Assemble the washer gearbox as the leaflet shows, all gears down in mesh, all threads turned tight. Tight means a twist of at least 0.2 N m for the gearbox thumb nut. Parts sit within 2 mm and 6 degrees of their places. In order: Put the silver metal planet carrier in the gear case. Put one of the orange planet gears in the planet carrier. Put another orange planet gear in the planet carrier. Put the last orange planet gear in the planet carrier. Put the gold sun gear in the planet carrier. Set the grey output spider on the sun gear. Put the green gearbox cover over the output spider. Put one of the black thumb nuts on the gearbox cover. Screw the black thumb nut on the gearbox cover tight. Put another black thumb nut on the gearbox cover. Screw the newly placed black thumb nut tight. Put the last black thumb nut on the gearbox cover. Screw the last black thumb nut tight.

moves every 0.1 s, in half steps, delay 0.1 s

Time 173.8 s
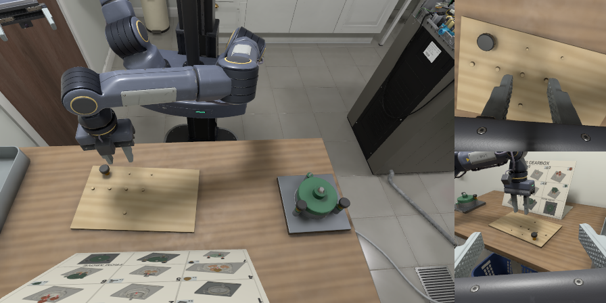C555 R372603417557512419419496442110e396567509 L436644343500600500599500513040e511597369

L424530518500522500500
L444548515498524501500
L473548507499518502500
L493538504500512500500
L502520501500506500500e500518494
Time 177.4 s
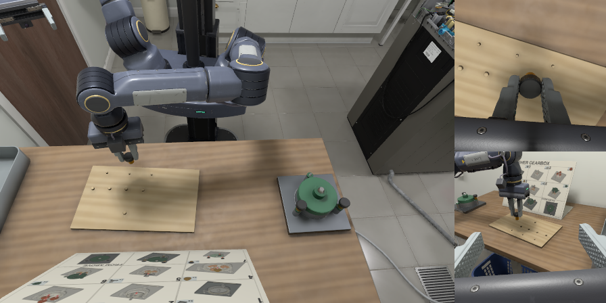C555 R372603417557512419419496442110e396567509 L445646346500600500597500523025e520597368

L606492501500464500500
L607492498502464499500
L603492499502464499500
L605492499500462500500
L603492499500464500500
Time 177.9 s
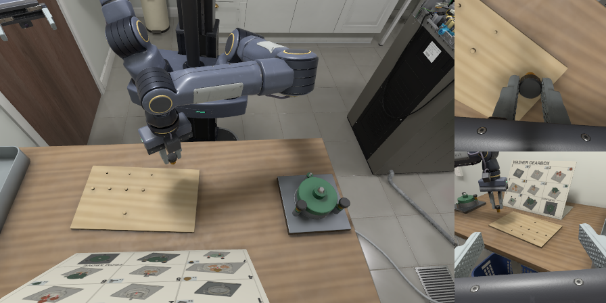C555 R372603417557512419419496442110e396568509 L474645345500600500584501555025e547593374

L603492499500466500500e576486546
L605492499499464498500e573488551
L607492498499464498500
L603492499500464500500
L603492499502464499500
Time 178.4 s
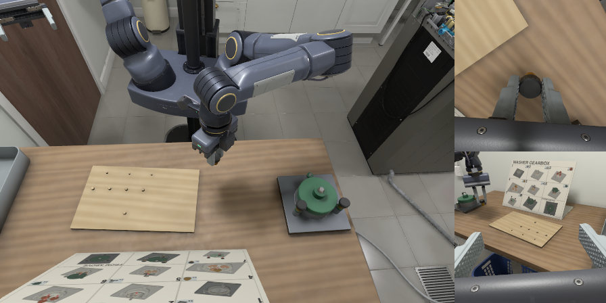C555 R372603417557512419419496442110e396568509 L502643344500600499561501580025e568588388

L603492499502464499500
L603492499500464500500e545490559
L603492499500464500500e540492556
L603492498499466498500e530490552
L605492497499464498500e526490551
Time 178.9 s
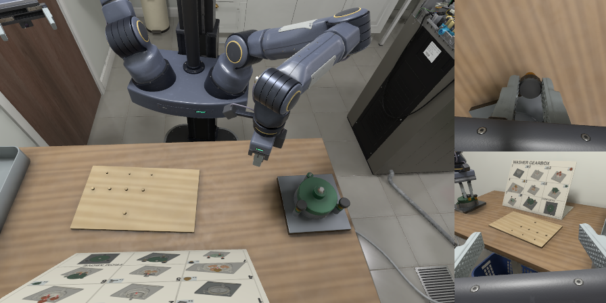C555 R372603418557512419419496442110e396567509 L530641344500600500530500595025e581585404

L603492499500464500500e522492546
L599494499500464500500e519496540
L591500499499464498500
L577512500499464498500
L558524499500466500500
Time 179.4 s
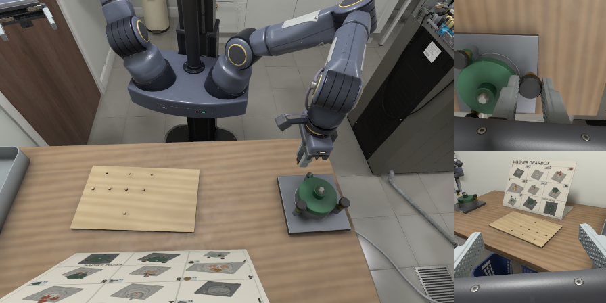C555 R372603418557512419419496442110e396568509 L558640343500600500496500600025e587583416

L537532500500470500500
L523530500499474498500
L511516501499486498500
hold
hold
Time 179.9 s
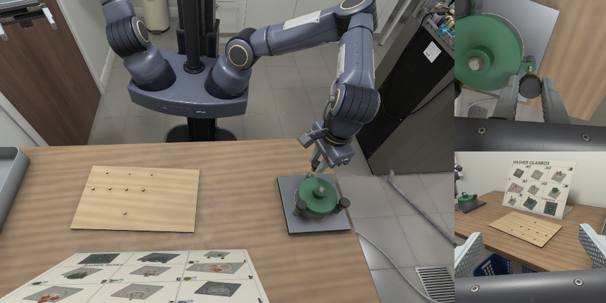C555 R372603418557512419419496442110e396567509 L568647343501600500471500596025e589585418

hold
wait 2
L496500501
hold
hold
L500498500
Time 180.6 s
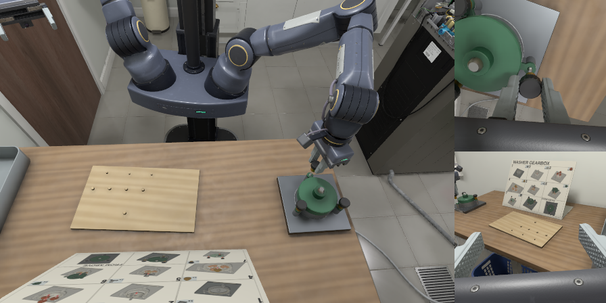C555 R372603418557512419419496442110e396567509 L567647343501600500471501596025e589585418

hold
L500500500
L500510500501500502500
L500518500
L501520502
L501518502
L500516500
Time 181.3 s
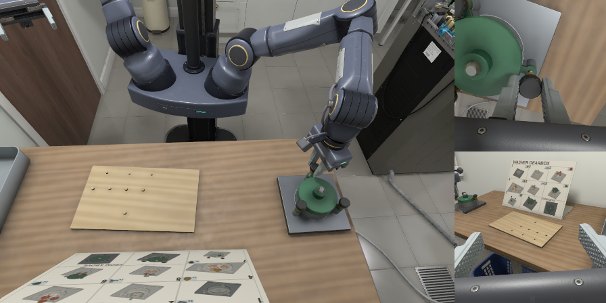C555 R372603418557512419419496442110e396567509 L567650342500600500471500596025e589586417

L500514500
hold
L500502500
hold
hold
L500502500500540500500
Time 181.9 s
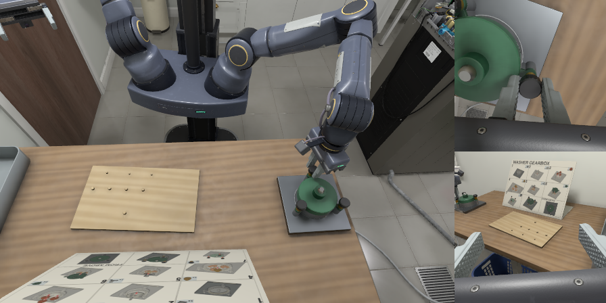C555 R372603418557512419419496442110e396567509 L567653343500600500471500596025e590587417

L500502500500582500500
L500502500498598501500e516530498
L500502500498596501500
L500502500500598500500
L500502500500592500500
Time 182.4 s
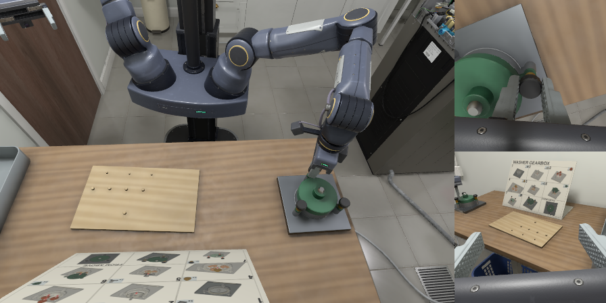C555 R372603418557512419419496442110e396568509 L567653343500600500544500590025e592592417

L500502500500558500500
hold
hold
hold
L500502500500500500510
L500502500500492500507
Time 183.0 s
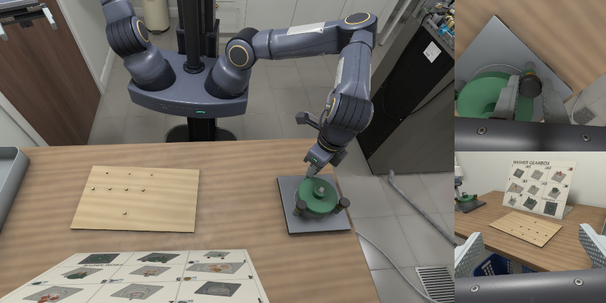C555 R372603418557512419419496442110e396568509 L567653343500600500572500569025e594595416

L500502500500452500500
L500500500500412500500e495484503
L498498501498396501500
L499500502500390500500
L501498502500388500500
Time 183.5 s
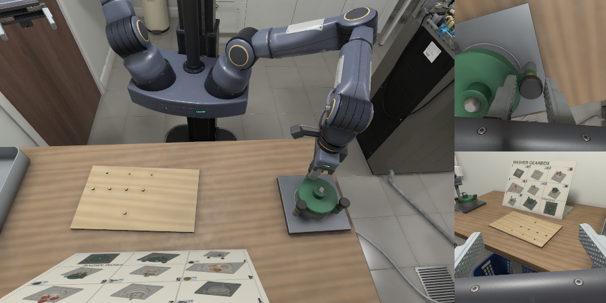C555 R372603418557512419419496442110e396567509 L567653342500600500515500599032e592592417

L500498500500390500500
L500498500498390501500e486478504
L500498500498390501500
L501498502500390500500
L499498502500392500500
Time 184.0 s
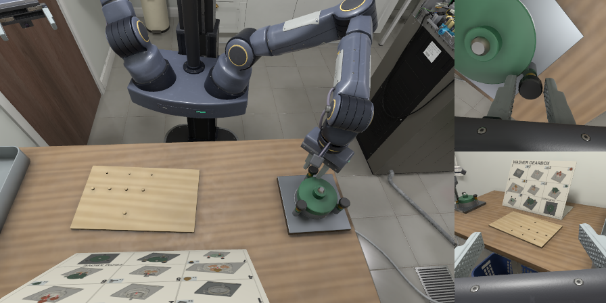C555 R372603418557512419419496442110e396568509 L568653342500600500422500563032e588584417

L499498502500390500500
L501498502500388500500e485480500
L500498500500390500500
L500500500500392500500
L500500500500390500500
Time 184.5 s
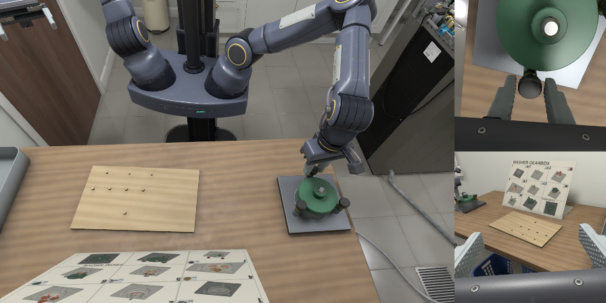C555 R372603418557512419419496442110e396567509 L567653343500600500406500465032e583578417

L501498502500392500500
L501498502500390500500
L500498500500396500468
L498500501500438500500
L499500502500476500500
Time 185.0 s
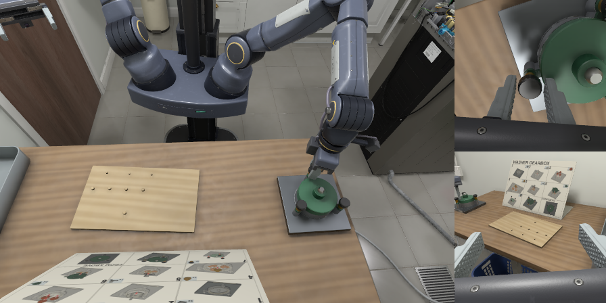C555 R372603418557512419419496442110e396567509 L567653342500600500476500403032e578572417

L501500502
L500498500500506500500e506506500
L500498500500546500500e513512503
L500498500500588500500
L500498500500608500500
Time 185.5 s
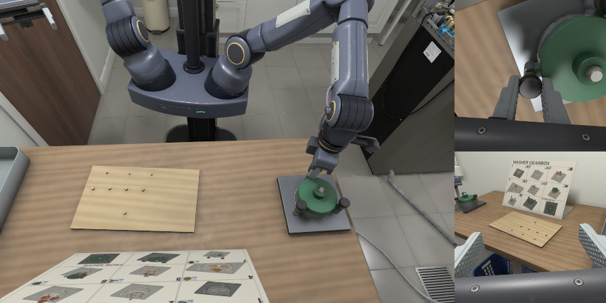C555 R372603418557512419419496442110e396567509 L567653343500600500459500409024e578573417

L500498500500610500500
L500498500500610500500e521524503
L500498500500612500500
L500498500500612500500
L500498500500610500500
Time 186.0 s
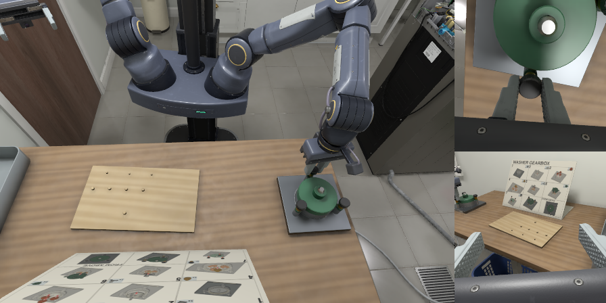C555 R372603418557512419419496442110e396568509 L567653343500600500400500490024e583578417

L500498500498610501500
L500498500498610501500e521528501
L498498501500608500500
L498498501500612500500
L498498501500612500500
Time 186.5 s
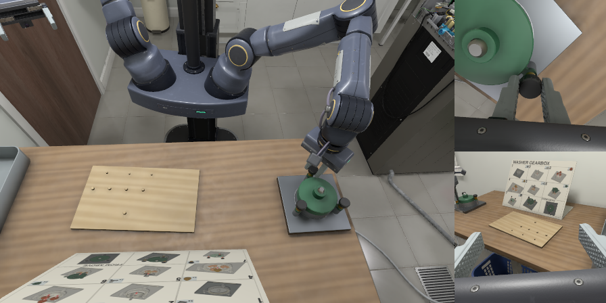C555 R372603418557512419419496442110e396568509 L568653343500600500441500581024e588585417

L498498501500610500500
L498498501500610500500e518532497
L498498501500610500500
L498498501501612502500
L498498501501604502500
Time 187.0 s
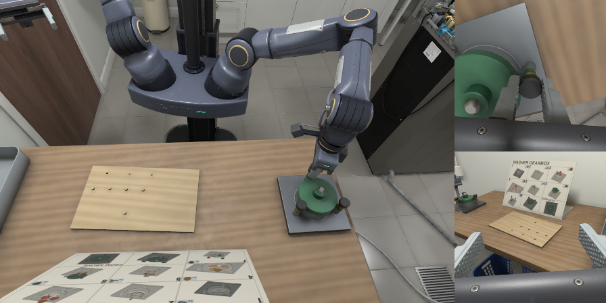C555 R372603417557512419419496442110e396567509 L568653343500600500540500592024e592592417

L498498501500566500500
hold
hold
hold
L498498501500500500510
L498498501500492500508
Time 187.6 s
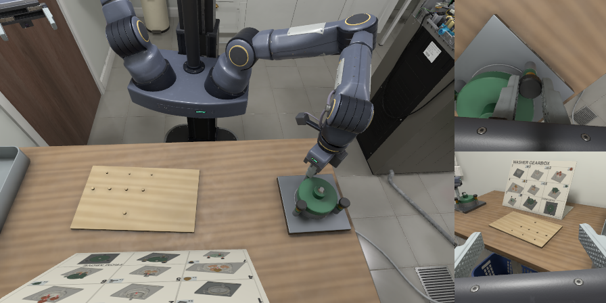C555 R372603418557512419419496442110e396567509 L568653342500600500572500569024e594595416

L499498502500452500500
L499498502500410500500
L498498501500392500500e491478504
L498498501500392500500
L501498502500392500500
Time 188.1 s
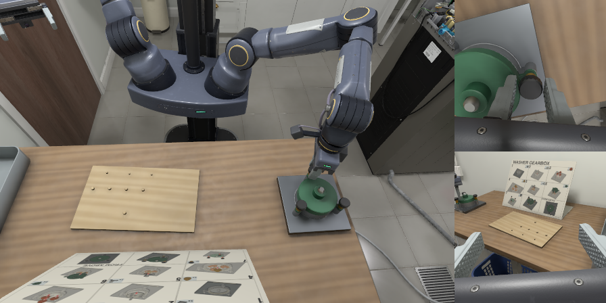C555 R372603418557512419419496442110e396567509 L567653342500600500516500599032e592592417

L501498502500388500500
L501498502500388500500e486476504
L500498500500390500500
L501500502500390500500
L500498500500388500500
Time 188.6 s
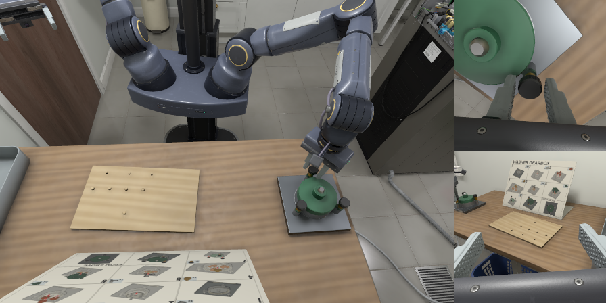C555 R372603418557512419419496442110e396567509 L567653342500600500423499563032e588585417

L501498502500390500500
L501498502500388500500e484478502
L499498502500390500500
L500500500500392500500
L500500500500392500500
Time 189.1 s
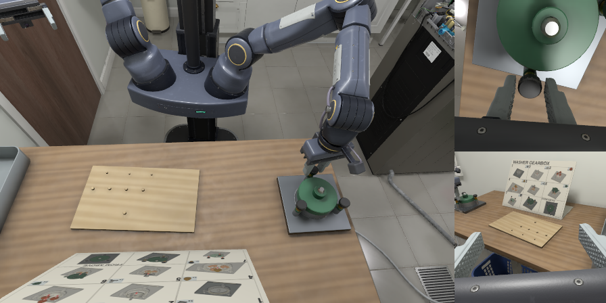C555 R372603418557512419419496442110e396567509 L567653343499600500406499466032e583578418

L500498500500388500500
L501498502500388500500e483484498
L501498502500396500468
L501498502500436500500
L498498501500476500500
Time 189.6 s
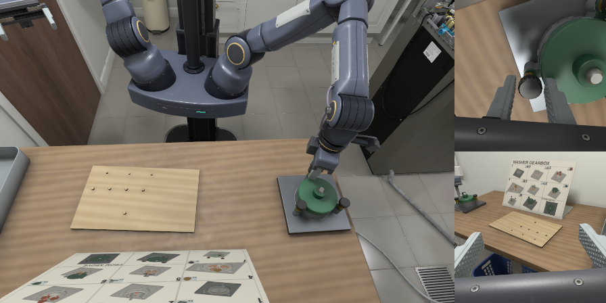C555 R372603418557512419419496442110e396568509 L568653342499600499476499403032e578573417

hold
L501500502500506500500
L500500500500546500500
L500500500500588500500
L500500500500608500500
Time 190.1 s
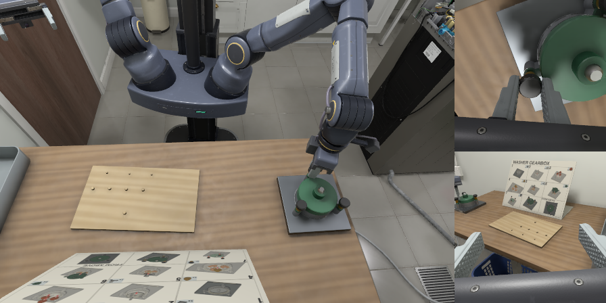C555 R372603418557512419419496442110e396568509 L567653343499600500459500409024e578572417

L500500500500610500500e523524502
L500500500500612500500
L500500500500612500500
L500500500498612501500
L500500500498612501500
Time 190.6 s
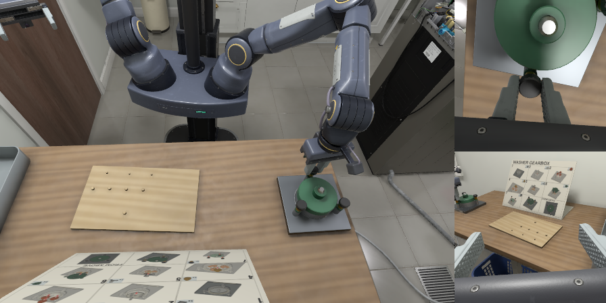C555 R372603418557512419419496442110e396568509 L567653343500600500401500490024e583578417

L500500500500610500500e522528498
L500500500500610500500
L498500501498610501500
L498500501498612501500
L498500501500612500500e518532497
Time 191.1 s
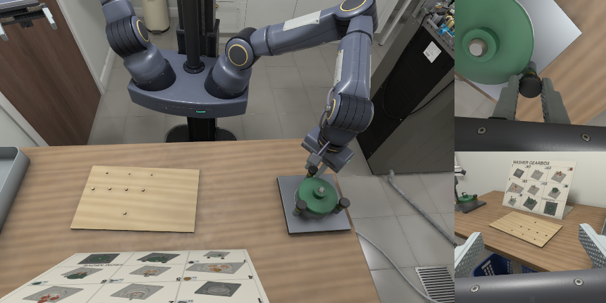C555 R372603418557512419419496442110e396567509 L568653343500600500441500580024e588584417

L498500501500612500500
L498500501500612500500
L498500501500610500500
L498500501501610502500
L498500501501604502500
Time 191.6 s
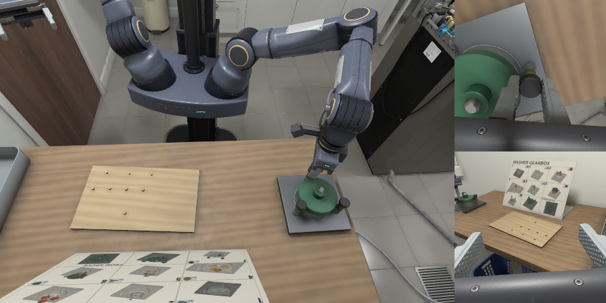C555 R372603418557512419419496442110e396567509 L568653343500600500541500591025e592592417

L498500501500564500500
L498498501500522500500
hold
hold
L499498502500498500510
L499498502500490500508e502506501
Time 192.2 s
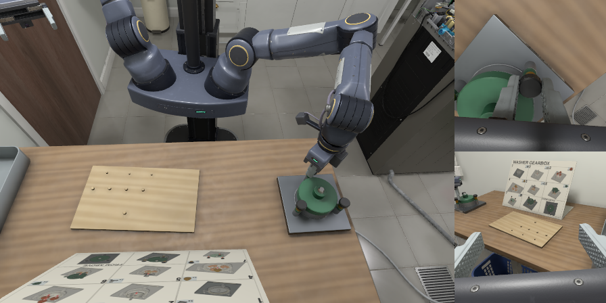C555 R372603418557512419419496442110e396567509 L568653342500600500572500569025e594595416

L498498501500452500500
L498498501500412500500
L499500502500394500500
L501500502500388500500
L501498502500390500500
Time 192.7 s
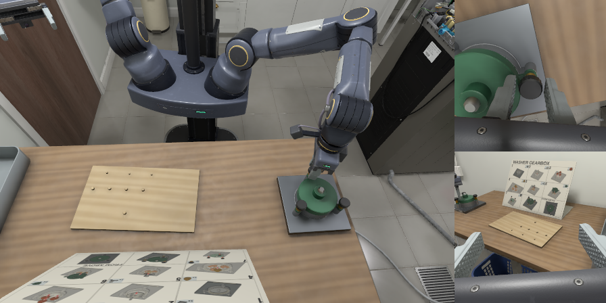C555 R372603418557512419419496442110e396568509 L567653343500600500515500599033e592592416

L500498500498390501500e488478503
L500498500498390501500
L501500502500388500500
L501498502500390500500
L500498500500390500500
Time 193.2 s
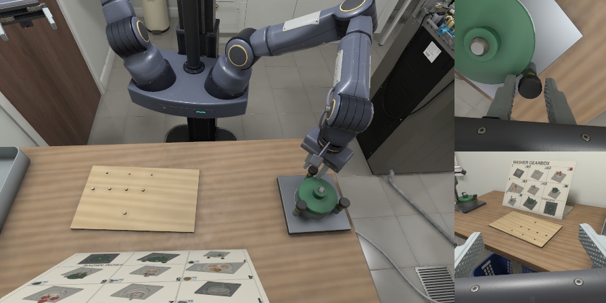C555 R372603418557512419419496442110e396568509 L567653343500600500422500563033e588585417

L500498500500390500500
L501498502500390500500e485480500
L499498502500390500500
L501500502500392500500
L500500500500390500500
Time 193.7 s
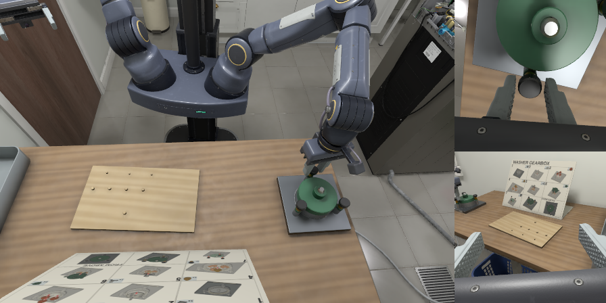C555 R372603418557512419419496442110e396567509 L567653343500600500406500466033e583578417

L500498500500388500500
L499498502500390500500e483482498
L501498502500398500467
L501500502500436500500
L500498500500476500500
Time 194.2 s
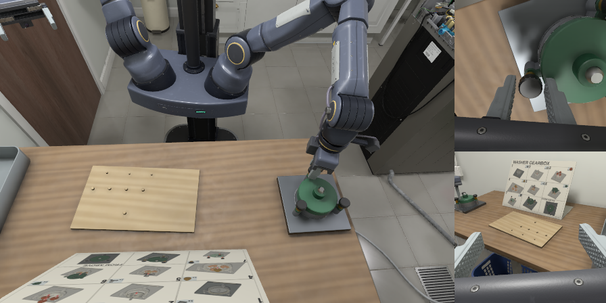C555 R372603418557512419419496442110e396567509 L568653343499600500476500403033e578573417

L500498500500494500500
L500500500500506500500
L500500500500546500500
L500500500500588500500
L500500500500606500500e521520503
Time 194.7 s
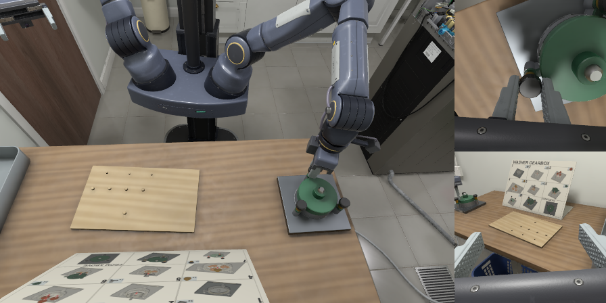C555 R372603418557512419419496442110e396567509 L567653343499600500458500409025e578573417

L500500500500610500500
L500500500500610500500
L500500500498612501500
L500500500498612501500e521526503
L500500500500608500500
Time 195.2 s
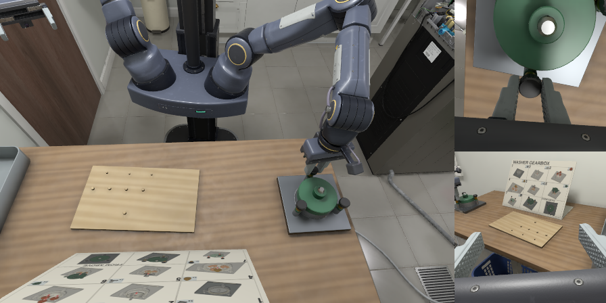C555 R372603418557512419419496442110e396567509 L567653343500600500400500490025e583578417

L500500500500610500500
L498500501498612501500
L498500501498608501500e521530501
L498500501500610500500
L498500501500612500500
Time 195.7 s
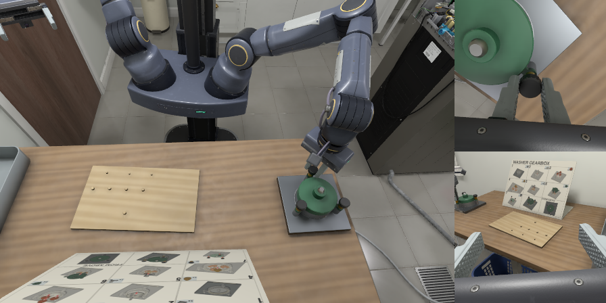C555 R372603418557512419419496442110e396567509 L568653343500600500440500580025e589585417

L498500501500614500500
L498500501500610500500
L498500501500612500500
L498500501501610502500e515532496
L498500501501604502500
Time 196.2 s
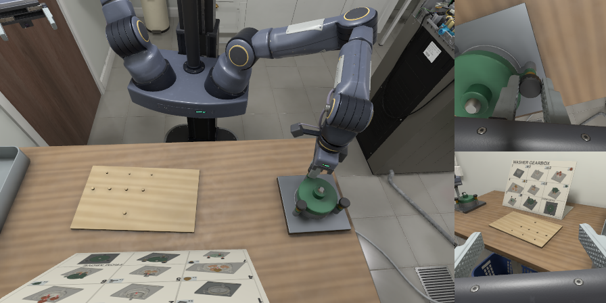C555 R372603418557512419419496442110e396567509 L568653343500600500541500591025e592592417

L498500501500562500500
L498500501500522500500
hold
hold
L498500501500498500510
L498500501500490500507
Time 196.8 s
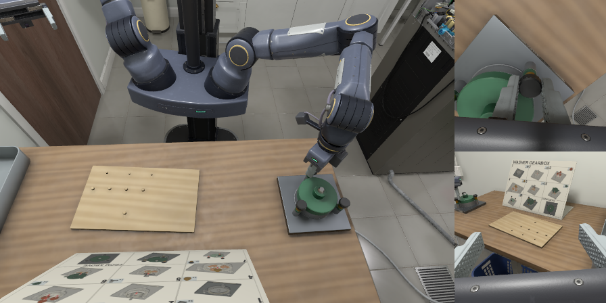C555 R372603418557512419419496442110e396567509 L568653343500600500572500569025e594596416

L498500501500452500500
L498500501500412500500
L501498502500394500500e491478504
L501498502500392500500
L501498502500390500500
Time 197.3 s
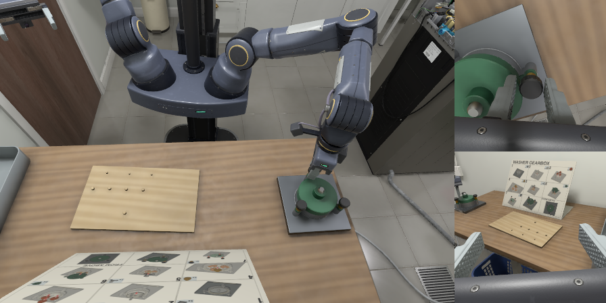C555 R372603418557512419419496442110e396567509 L567653343500600500525500597032e592592416

L500498500500388500500
L500498500500388500500
L501500502500390500500e486478504
L501498502500390500500
L500498500500390500500
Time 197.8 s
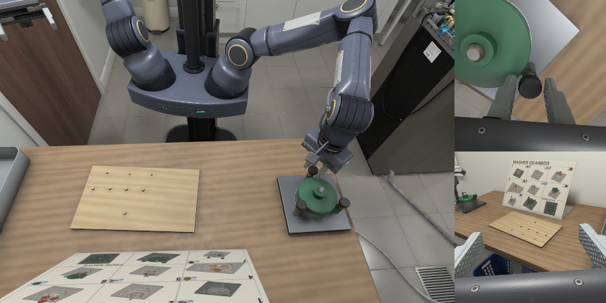C555 R372603418557512419419496442110e396567509 L567653343500600500429499571032e588585417

L500498500499390498500
L501500502499388498500
L499498502500392500500e486482502
L501498502500390500500
L500500500500392500500
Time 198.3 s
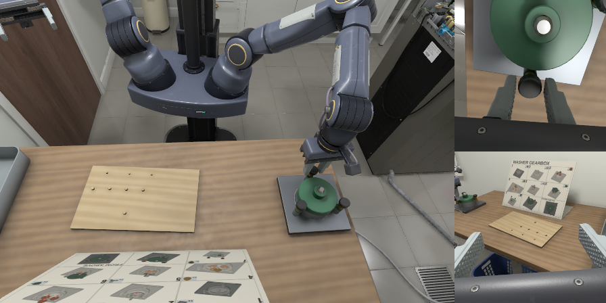C555 R372603418557512419419496442110e396567509 L567653343500600500403500475032e583578417

L500498500500390500500
L501498502500388500500
L501498502500398500468
L500500500500434500500
L500498500
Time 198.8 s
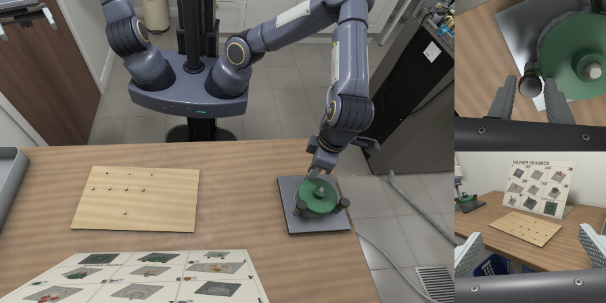C555 R372603418557512419419496442110e396567509 L567653343499600500471500404032e578572417

L501500502500496500500
L500500500500506500500
L500500500500546500500e513512503
L500500500498588501500
L500500500498606501500
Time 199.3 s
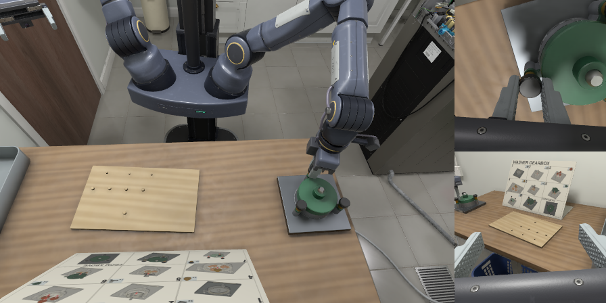C555 R372603418557512419419496442110e396567509 L567653343500600500467500406024e578573417

L500500500498610501500
L500500500498612501500e523524502
L500500500498610501500
L500498500498612501500
L500498500498610501500
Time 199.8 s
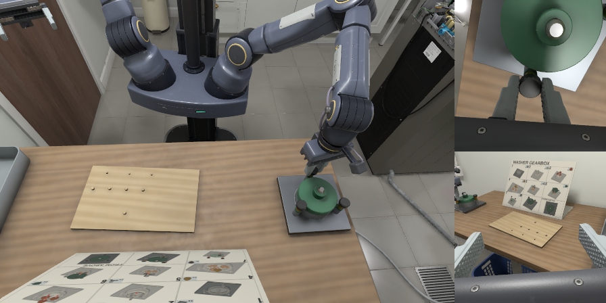C555 R372603418557512419419496442110e396567509 L567653343500600500402500480024e584578417

L500498500500612500500
L498498501500610500500e520530499
L498498501500608500500
L498498501501610502500
L498498501501612502500
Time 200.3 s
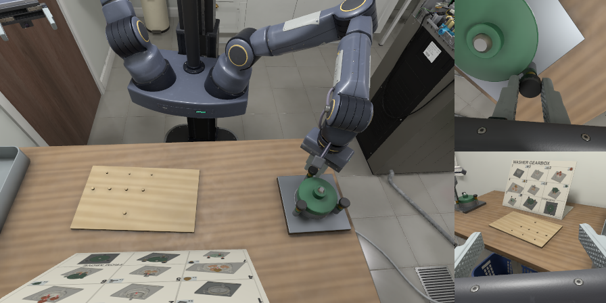C555 R372603417557512419419496442110e396568509 L568653343500600500432500574024e589585417

L498498501501612502500
L498498501501612502500
L498498501500610500500e515532496
L498498501500610500500
L498498501500602500500
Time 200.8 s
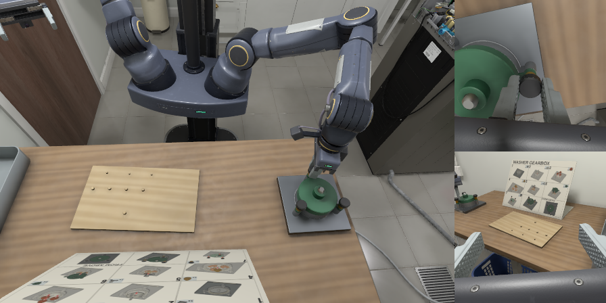C555 R372603418557512419419496442110e396567509 L568653343500600500531500595024e593592417

L498498501500564500500
L498498501500524500500
hold
hold
L498498501500498500510
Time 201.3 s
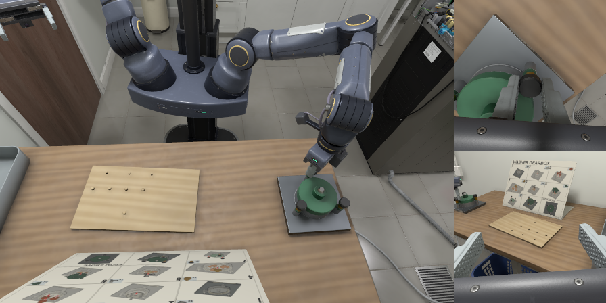C555 R372603418557512419419496442110e396567509 L568653343500600500572500569024e594596416

L498498501500490500508
L498498501500454500500
L498498501500412500500
L498498501500394500500e490478503
L501498502500390500500
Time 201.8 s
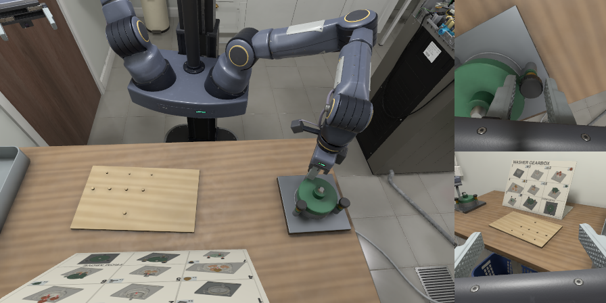C555 R372603418557512419419496442110e396567509 L567653342500600500535500594032e593593416

L502500501500388500500
L501500502500388500500
L501498502500390500500
L501498502500390500500e486478504
L500498500500390500500
